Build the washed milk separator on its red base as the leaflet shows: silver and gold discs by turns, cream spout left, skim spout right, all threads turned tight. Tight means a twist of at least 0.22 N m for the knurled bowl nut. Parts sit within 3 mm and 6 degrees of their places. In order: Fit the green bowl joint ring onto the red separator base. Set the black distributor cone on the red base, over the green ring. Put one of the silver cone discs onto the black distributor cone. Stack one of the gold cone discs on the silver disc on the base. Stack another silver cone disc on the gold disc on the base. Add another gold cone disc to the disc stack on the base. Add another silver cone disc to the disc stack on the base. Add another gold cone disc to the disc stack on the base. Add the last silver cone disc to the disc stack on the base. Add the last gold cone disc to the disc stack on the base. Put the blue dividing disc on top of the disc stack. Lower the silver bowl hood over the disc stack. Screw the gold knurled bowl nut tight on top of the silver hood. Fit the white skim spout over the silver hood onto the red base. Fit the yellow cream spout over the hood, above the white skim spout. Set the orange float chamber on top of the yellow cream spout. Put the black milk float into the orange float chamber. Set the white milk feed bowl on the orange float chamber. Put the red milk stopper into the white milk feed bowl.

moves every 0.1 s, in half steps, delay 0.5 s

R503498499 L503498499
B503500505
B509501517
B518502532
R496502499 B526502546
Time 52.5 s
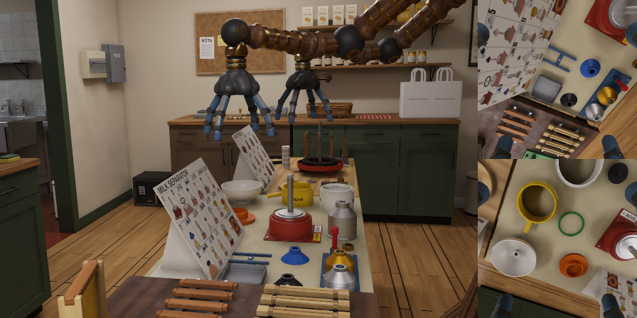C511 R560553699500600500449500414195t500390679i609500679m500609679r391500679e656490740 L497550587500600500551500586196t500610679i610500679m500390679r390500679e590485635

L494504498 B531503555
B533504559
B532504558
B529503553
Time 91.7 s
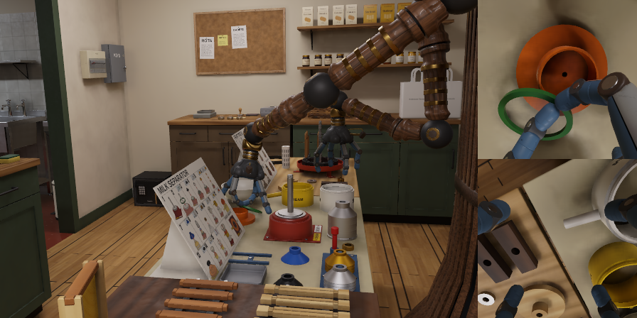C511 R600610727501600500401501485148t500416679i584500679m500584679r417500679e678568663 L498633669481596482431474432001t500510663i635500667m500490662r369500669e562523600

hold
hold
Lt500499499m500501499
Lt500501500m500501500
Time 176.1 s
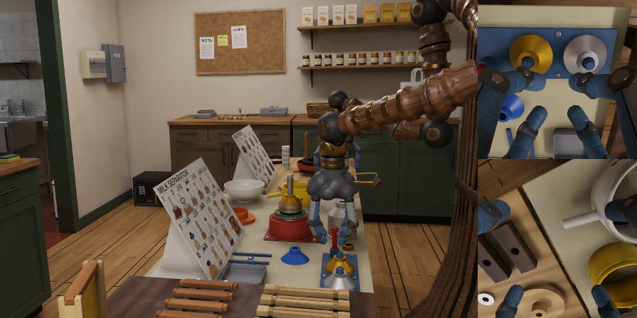C511 R600610727501600500401501485148t500416679i584500679m500584679r417500679e677568664 L558617529500600500555500417045t500532679i532500679m500468678r468501679e628504465

L503514503
hold
L502498501
hold
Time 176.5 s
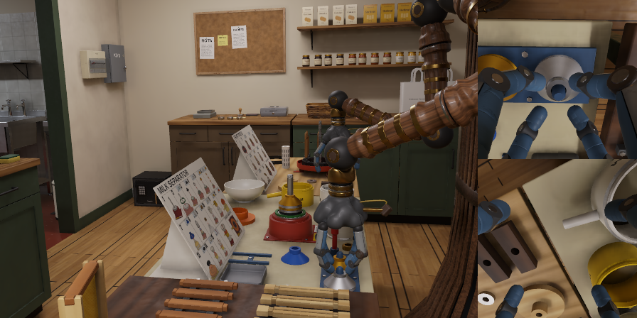C511 R600610727501600500401501485148t500416679i584500679m500584679r417500679e677568664 L559629521500600500556500417045t500532679i532500679m500468678r468501679e631506466

hold
hold
Lt500495500i494500500m500504501r505499500
hold
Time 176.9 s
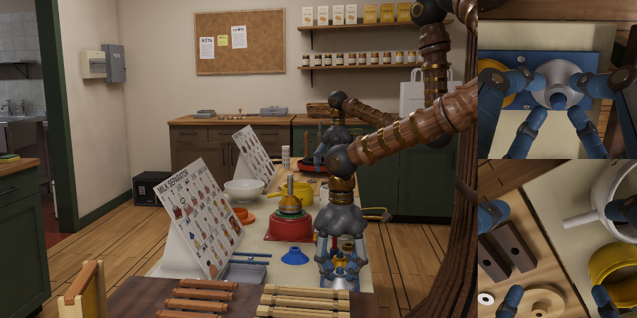C511 R600610727501600500401501485148t500416679i584500679m500584679r417500679e677568664 L559632521500600500556500417045t500532679i532500679m500468678r468501679e631509467

Lt500495500i494500500m500505500r505500500
Lt500495500i495500500m500506500r505500500
L502496501t500498499i496500498m500504498r503500499
Lt500495498i492500496m500508497r507500497
hold
Lt500496498m500505498
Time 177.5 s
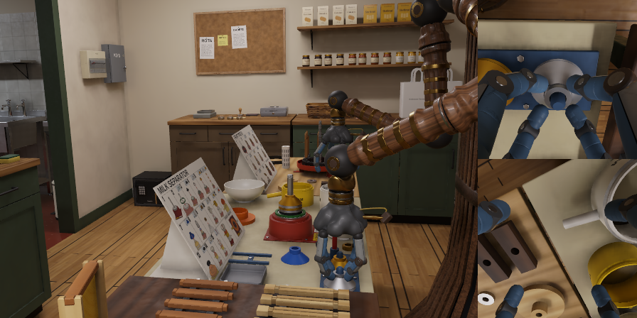C511 R600610727501600500401501485148t500416679i584500679m500584679r417500679e677568664 L559632521500600500556500417037t500528679i527500679m500471679r472500679e631509467

Lr507500497
hold
Li494501497
hold
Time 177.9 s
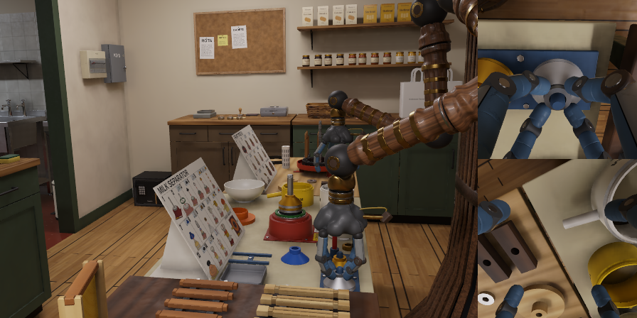C511 R600610727501600500401501485148t500416679i584500679m500584679r417500679e677568664 L559632521500600500556500417031t500525679i525500679m500475678r474500679e631508467

hold
L503496503
L503492503
L502490501
L502486501
L502484501
L502486501
hold
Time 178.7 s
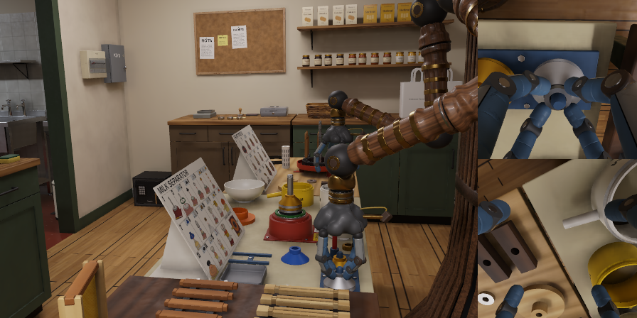C511 R600610727501600500401501485148t500416679i584500679m500584679r417500679e677568664 L559631521500600500556500417031t500525678i525500678m500475679r474500679e631508467

hold
hold
L502478501
L504452501
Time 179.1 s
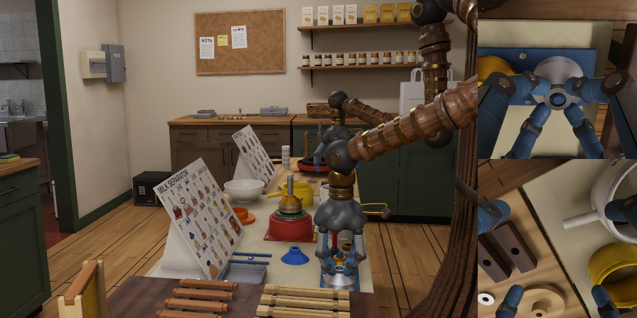C511 R600610727501600500401501485148t500416679i584500679m500584679r417500679e677568664 L559629521500600500556500417031t500525678i525500678m500475679r474500679e631507466

L502426505
L498412516
L494416540
L491428567
L486446586
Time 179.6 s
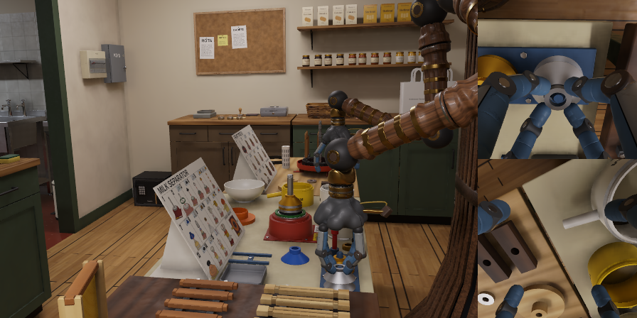C511 R600610727501600500401501485148t500416679i584500679m500584679r417500679e677568664 L559625521500600500555500417031t500525678i525500678m500475679r474500679e632504465

L483462598
L482468602
L483468600
L485468601i494501498m499505498r508501496e419524541
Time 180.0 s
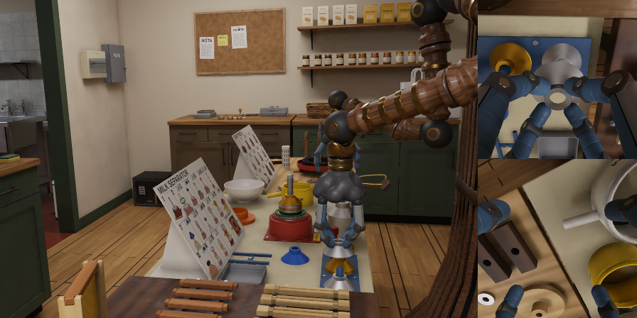C511 R600610727501600500401501485148t500416679i584500679m500584679r417500679e677568664 L558608527499600500556500417031t500525678i525500678m500475679r474500679e629498463

L485468601
L485468601
L485468601
L485468599
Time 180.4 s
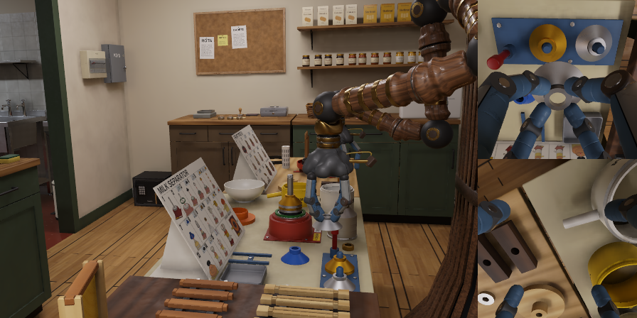C511 R600610727501600500401501485148t500416679i584500679m500584679r417500679e677568664 L554599547500600500556500417031t500525678i525500678m500475679r474500679e614503469

L485468599
L483468598
L485470601e423512576
L485470599500500500500
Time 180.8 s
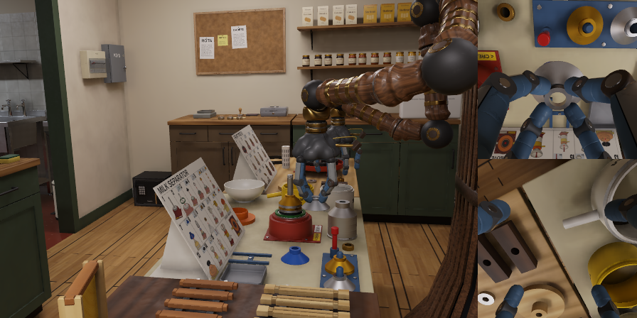C511 R600610727501600500401501485148t500416679i584500679m500584679r417500679e677568664 L550593569500600500556500417031t500525678i525500679m500475679r475501678e596509480

L483468598
L483468598
L486470597
L488478585e451496576
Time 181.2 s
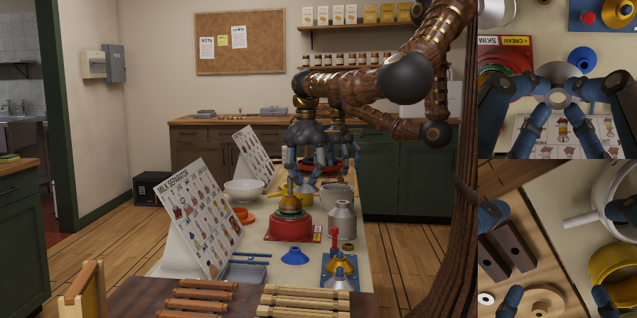C511 R600610727501600500401501485148t500416679i584500679m500584679r417500679e677568664 L546586590500600500556500417031t500525678i525500679m500475679r475501678e579513495

L491492567e463496561
L494512540
L499526519
L502518505
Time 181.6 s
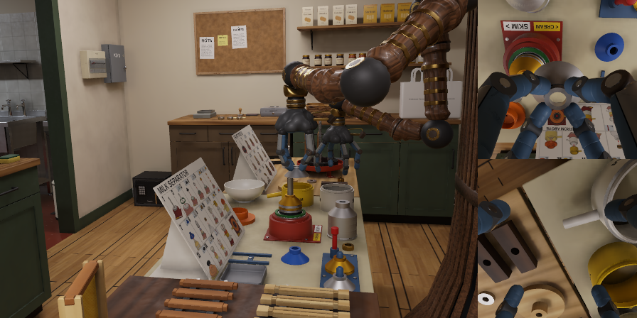C511 R600610727501600500401501485148t500416679i584500679m500584679r417500679e677568664 L541579612501600499556499417031t500525678i525500679m500475679r475501678e565514514

hold
hold
L502500501m500504498r507500496
hold
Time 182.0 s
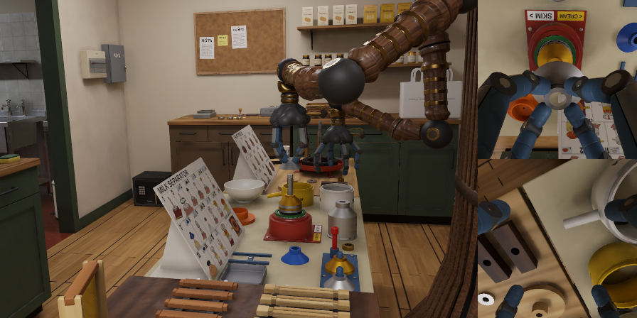C511 R600610727501600500401501485148t500416679i584500679m500584679r417500679e677568664 L539580624501600499556499417031t500525678i525500679m500475679r475501678e560515523

hold
hold
L501500498
hold
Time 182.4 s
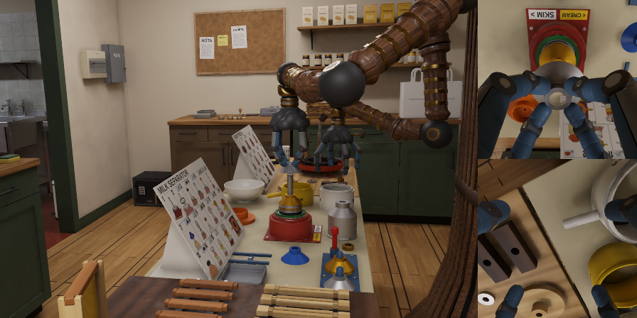C511 R600610727501600500401501485148t500416679i584500679m500584679r417500679e677568664 L539581625500600500556500417031t500525678i525500679m500475679r475501678e560515523

hold
hold
L502514501
L501530503
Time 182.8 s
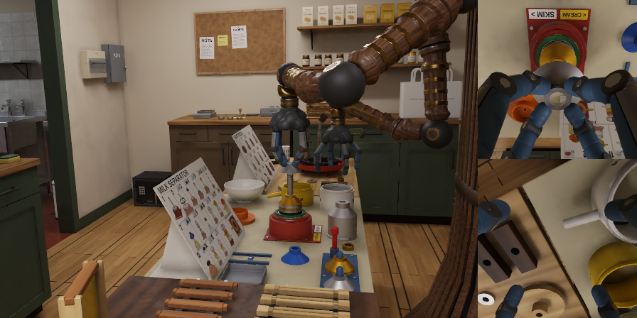C511 R600610727501600500401501485148t500416679i584500679m500584679r417500679e677568664 L539582625500600500556500417031t500525678i525500679m500475679r475501678e560516523

L501538503
L504540501
L503546499
L503554499e509514503
L502562501
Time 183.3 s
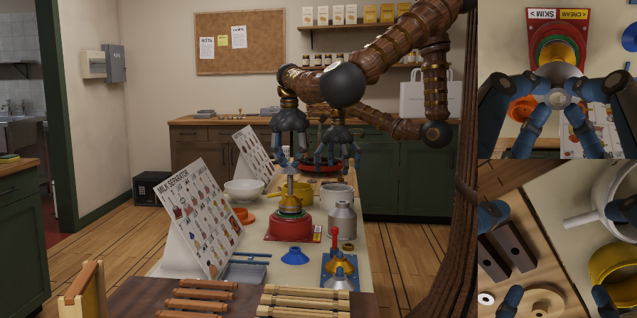C511 R600610727501600500401501485148t500416679i584500679m500584679r417500679e677568664 L539584625500600500556500417031t500525678i525500679m500475679r475500678e561517524

L502562501
L502548501i494501497r506499498
L502528501
L502512501
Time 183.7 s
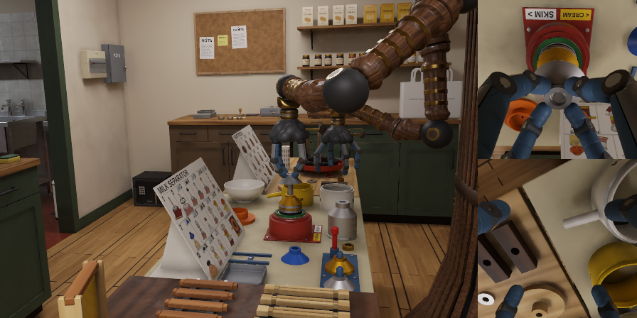C511 R600610727501600500401501485148t500416679i584500679m500584679r417500679e677568664 L539594625501600500556499417031t500526679i525501679m500476678r475501678e564521524

hold
hold
Lt500498499i497500499m500501500r503500499
Lt500501500i500501500m500501500r501500500
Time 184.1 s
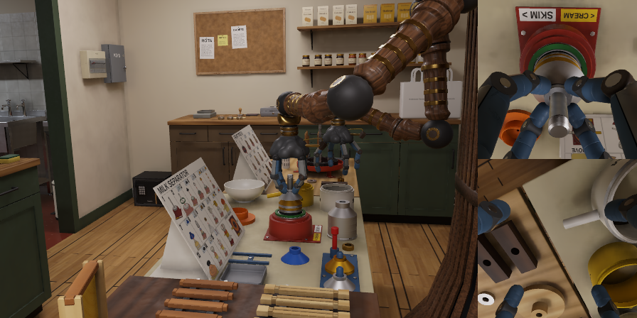C511 R600610727501600500401501485148t500416679i584500679m500584679r417500679e677568664 L539606625500600499556499417031t500526679i525501679m500476678r475501678e566524525

Li501500500m500499500r499500500
Lt500501500i502500500m500498500r498500500
Lt500502500i502500500m500497500r497500500
Lt500503500i503500500m500497500r497500500
Lt500505500i506499500m500494500r495500500
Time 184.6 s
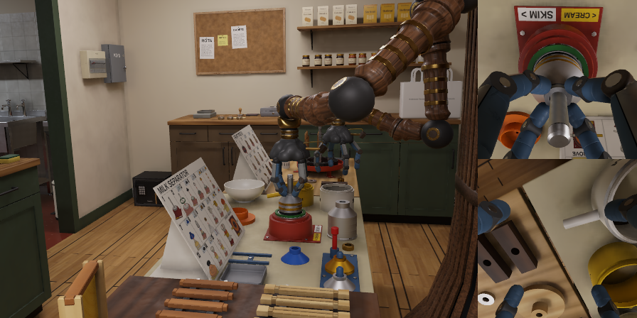C511 R600610727501600500401501485148t500416679i584500679m500584679r417500679e677568664 L539607625500600500556500417031t500526679i525501679m500476678r475500678e566525525

hold
Lt500502500
hold
L502498501
hold
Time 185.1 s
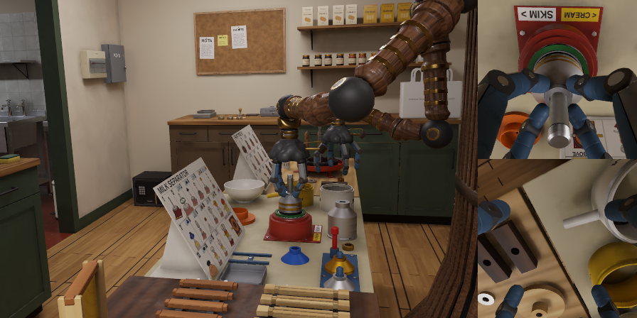C511 R600610727501600500401501485148t500416679i584500679m500584679r417500679e677568664 L539607625500600500556500417038t500530679i528501679m500473678r471501678e566525525

L502486501r499499501
L502466501
L502440501m500499500
L502416501e477466494
L503402497e473458492
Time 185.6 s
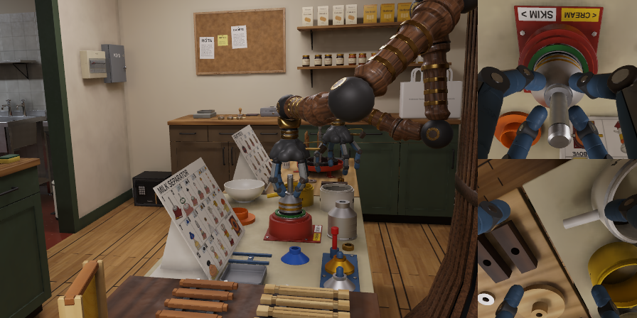C511 R600610727501600500401501485148t500416679i584500679m500584679r417500679e677568664 L539607625500600500556500417045t500533679i533500679m500468678r468501678e566525525

L504396495e475460493
L508400484e482464485
L512412466e494468470
L521442444e513478452
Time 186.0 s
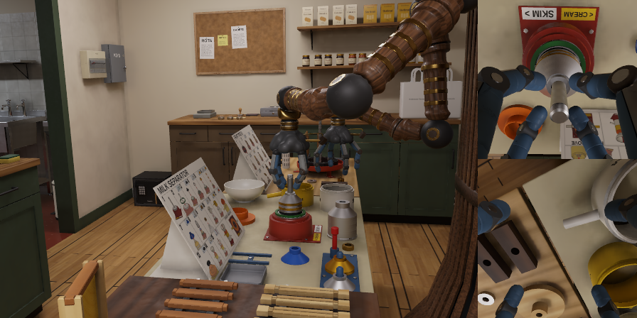C511 R600610727501600500401501485148t500416679i584500679m500584679r417500679e677568664 L539595625500600500556500417046t500533679i533500679m500468678r467500679e564520524

L526482422e535492432
L530518413e554504422
L530542413e564510423
L529556415e569510427
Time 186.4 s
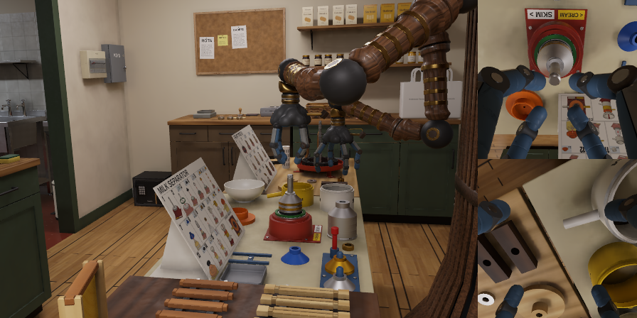C511 R600610727501600500401501485148t500416679i584500679m500584679r417500679e677568664 L540576622499600500556500417046t500533679i533500679m500467678r467500679e560514521

L528560418e570508432
L529560421e570504436
L529560421e571500441
L527560420e571496445
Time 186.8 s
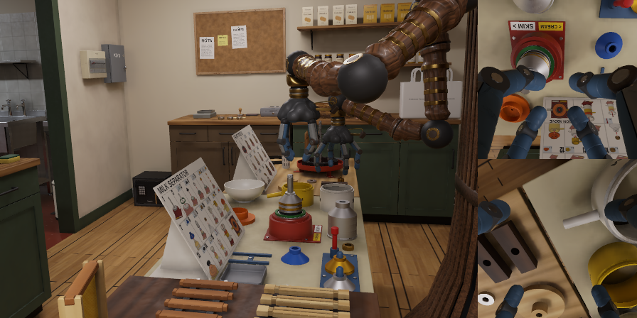C511 R600610727501600500401501485148t500416679i584500679m500584679r417500679e677568664 L546576603499600500555500417046t500533679i533500679m500467678r467500679e572513503

L527560420e570492449
L528560418
L527560420
L529560421
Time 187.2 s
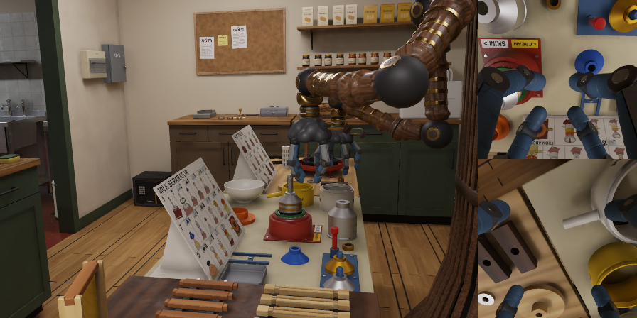C511 R600610727501600500401501485148t500416679i584500679m500584679r417500679e677568664 L552590585500600500555500417046t500533679i533500679m500467678r467500679e588514488

L529560421
L528560423
L527562427
L519566441
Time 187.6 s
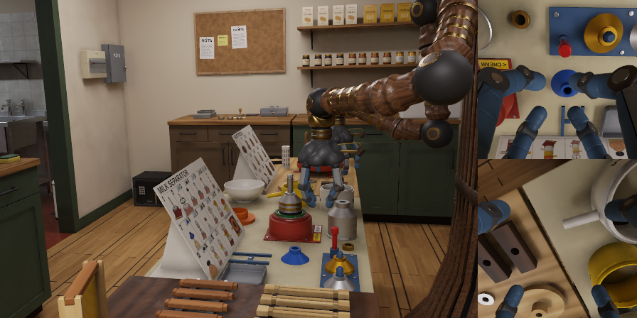C511 R600610727501600500401501485148t500416679i584500679m500584679r417500679e677568664 L557604567500600500556500417046t500533679i533500679m500467678r467500679e605512477

L513568464
L507558486
L503542497
L501522503
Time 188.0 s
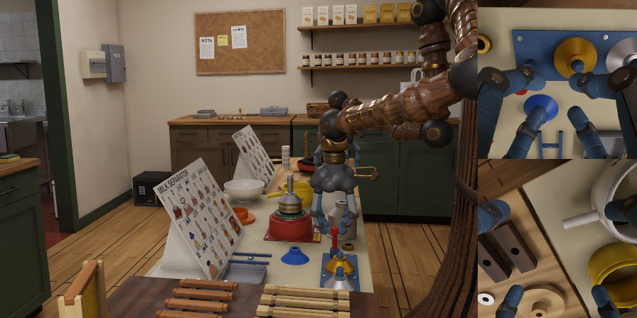C511 R600610727501600500401501485148t500416679i584500679m500584679r417500679e677568664 L563618550500600500555500417046t500533679i533500679m500467678r467500679e618509470

L504506501
hold
L502498501
hold
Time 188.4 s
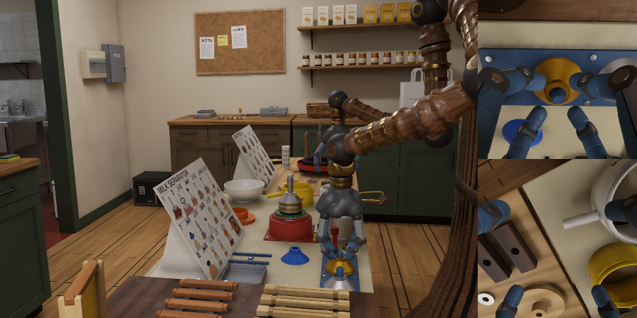C511 R600610727501600500401501485148t500416679i584500679m500584679r417500679e677568664 L564631545500600500556500417046t500533679i533500679m500467678r467500679e621513472

hold
hold
L501498503
hold
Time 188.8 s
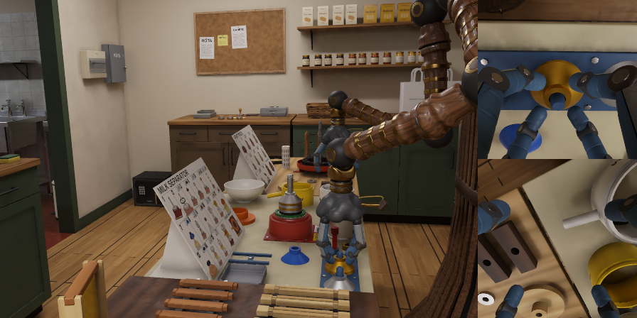C511 R600610727501600500401501485148t500416679i584500679m500584679r417500679e677568664 L565632545500600500556500417046t500533679i533500679m500467678r467500679e621514472

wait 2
Lt500495500i495500500m500505501r506500500
Lm500510501
Lt500495500i494500500m500505500r506500500
Lt500495500i494500500m500506499r506500499
Lt500498499i497500498m500504498r504500498
Lt500496498i493500497m500509497r507500497
hold
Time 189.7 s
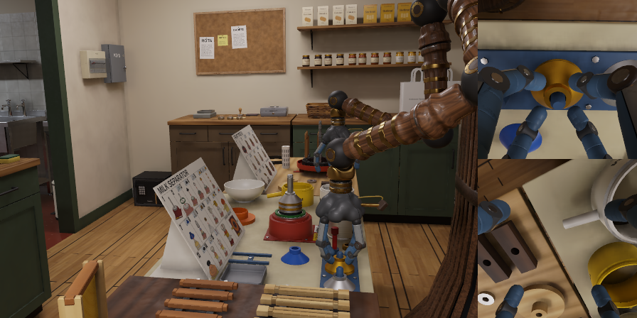C511 R600610727501600500401501485148t500416679i584500679m500584679r417500679e677568664 L564632545500600500556500417042t500530679i531500679m500469679r469500679e621514472

Lt500496498
Li495499498
hold
hold
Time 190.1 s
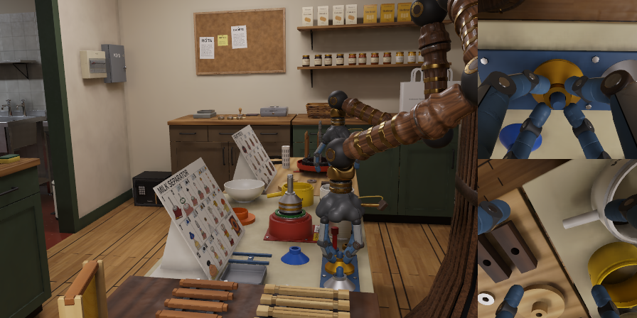C511 R600610727501600500401501485148t500416679i584500679m500584679r417500679e677568664 L564632545500600500556500417032t500526679i526500679m500475679r475500679e621514472

hold
L504496501
hold
L502494501
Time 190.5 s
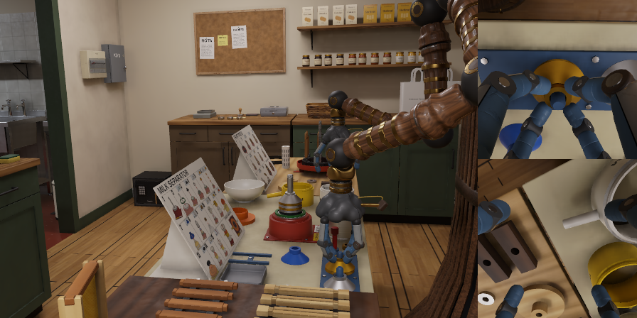C511 R600610727501600500401501485148t500416679i584500679m500584679r417500679e677568664 L564632545500600500556500417030t500526678i525500678m501476679r475500679e621514472

L501490503
L501486503
L502484501
L502486501
L502492501i496500498r506501498
hold
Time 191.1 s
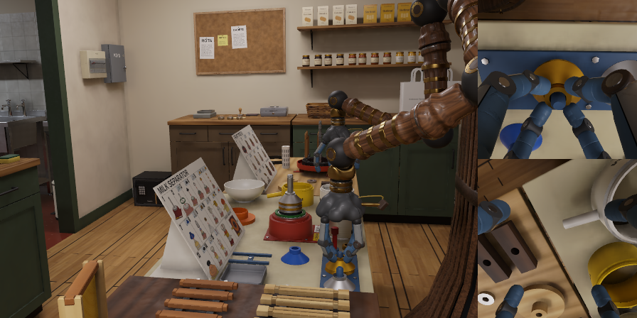C511 R600610727501600500401501485148t500416679i584500679m500584679r417500679e677568664 L564631545500600500556500417030t500526678i525500678m500476679r475500679e621513472

hold
L502476501
L501452503
L500426506
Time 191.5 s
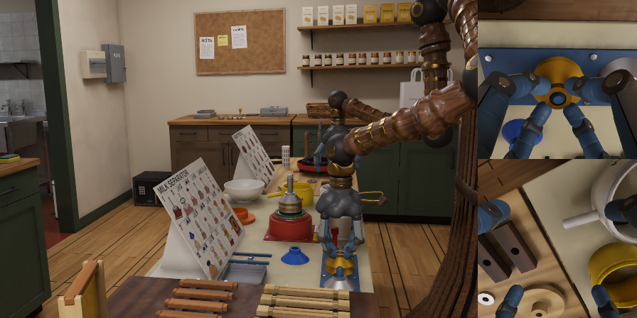C511 R600610727501600500401501485148t500416679i584500679m500584679r417500679e677568664 L564628545500600500556500417030t500526678i525500678m501476679r475500679e621512471

L498410516
L491412542
L482426566
L476442583
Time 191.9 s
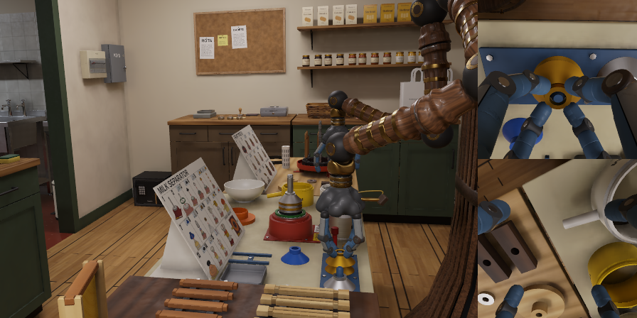C511 R600610727501600500401501485148t500416679i584500679m500584679r417500679e677568664 L564627545500600500556500417030t500526678i525501678m501476679r475500679e621511471

L472454594
L471460598
L473462599i496501498m499507496r505500497
L473460597
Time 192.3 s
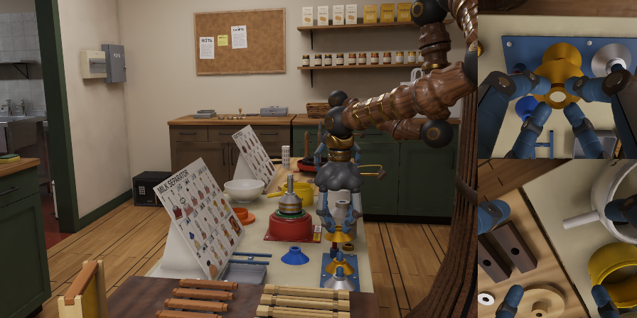C511 R600610727501600500401501485148t500416679i584500679m500584679r417500679e677568664 L563607551500600500556500417030t500526678i525501678m501476679r475500679e615505469

L474460595
L474460595502500501500
L473462597
L473462597
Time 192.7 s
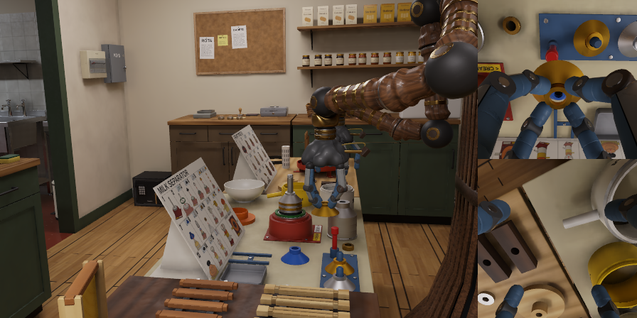C511 R600610727501600500401501485148t500416679i584500679m500584679r417500679e677568664 L556597571500600500556499417030t500526678i525501678m501476679r475500679e598511480

L471460596e426502581
L474460595e428494582
L475462593
L479472582
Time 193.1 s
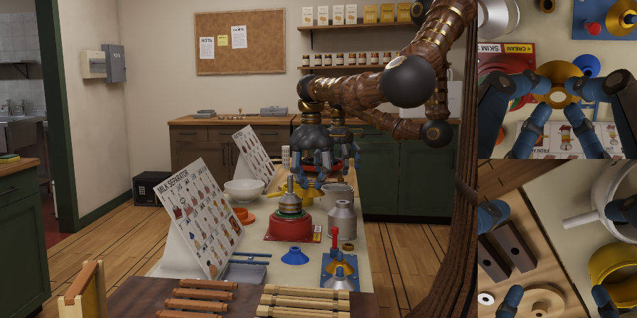C511 R600610727501600500401501485148t500416679i584500679m500584679r417500679e677568664 L550590589500600500556500417030t500526678i525501678m500477678r475500678e585514491

L483486564
L489508541
L498524518
L502520505
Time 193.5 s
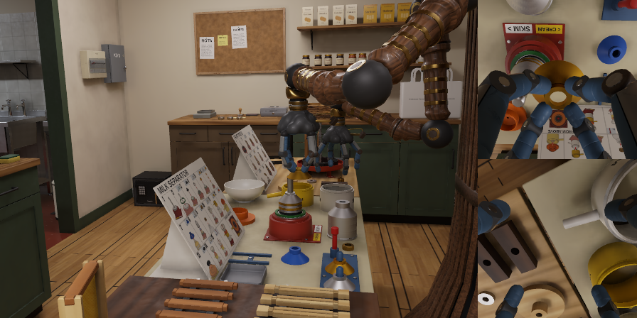C511 R600610727501600500401501485148t500416679i584500679m500584679r417500679e677568664 L543581610501600500556500417030t500526678i525501678m500477678r475500678e569515509

hold
hold
hold
hold
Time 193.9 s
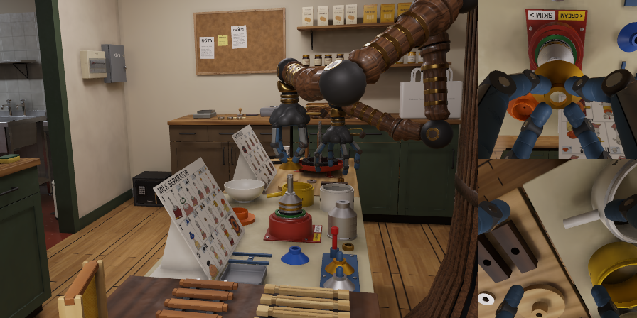C511 R600610727501600500401501485148t500416679i584500679m500584679r417500679e677568664 L539580625501600500556499417030t500526678i525501678m500477678r475500678e561516523

hold
hold
L503500499
hold
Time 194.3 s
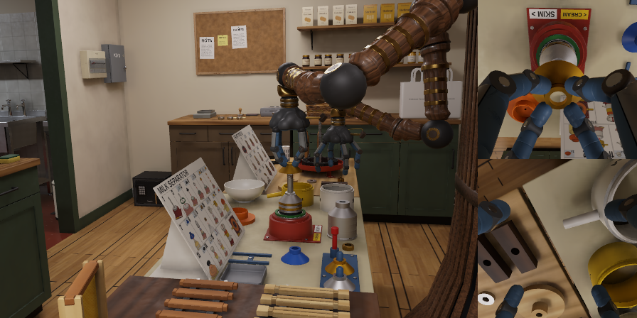C511 R600610727501600500401501485148t500416679i584500679m500584679r417500679e677568664 L539581625500600500556500417030t500526678i525501678m500477678r475500678e561516523

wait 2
L502512501m501507497
L500528500
L500536500
L502540501e505510504
L504544501
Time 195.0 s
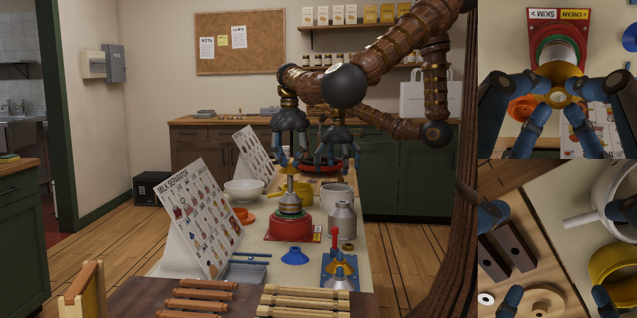C511 R600610727501600500401501485148t500416679i584500679m500584679r417500679e677568664 L539582625500600500556500417030t500526678i525501678m500477678r475500678e561517523

L504546501
L502552501
L500556500
L503544499
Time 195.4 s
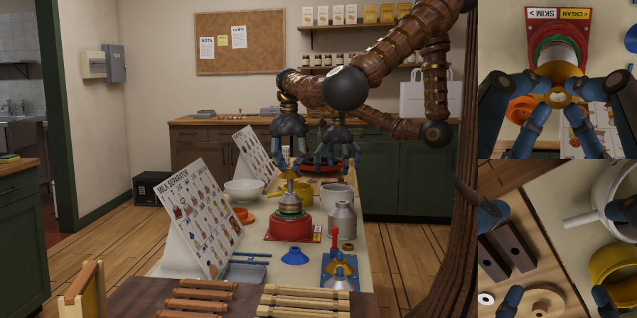C511 R600610727501600500401501485148t500416679i584500679m500584679r417500679e677568664 L538588625500600500556500417030t500526678i525501678m501477678r475500678e563519523

L502526501
L504510501m499506497r504501498
hold
hold
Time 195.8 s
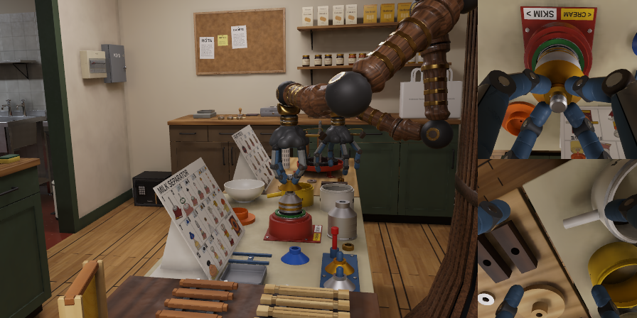C511 R600610727501600500401501485148t500416679i584500679m500584679r417500679e677568664 L539599625500600500556500417030t500526679i526502678m501477678r476500678e566523524

hold
Lt500498499i498500499m500503498r502500499
Lt500499500i500501500m501500500r500499500
Lt500501500i501500500m500499500r499500500
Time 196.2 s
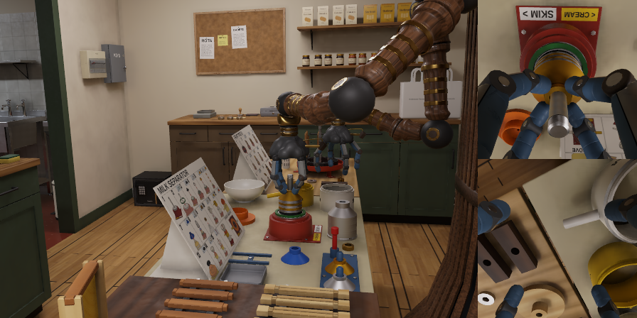C511 R600610727501600500401501485148t500416679i584500679m500584679r417500679e677568664 L539605625500600500556500417030t500526679i526502678m501477678r475501678e567525525

Lt500502500i502500500m500498500r498500500
Lt500502500i502500500m500498500r498500500
Lt500503500i503500500m500497500r497500500
Lt500504500i505499500m499493500r495500500
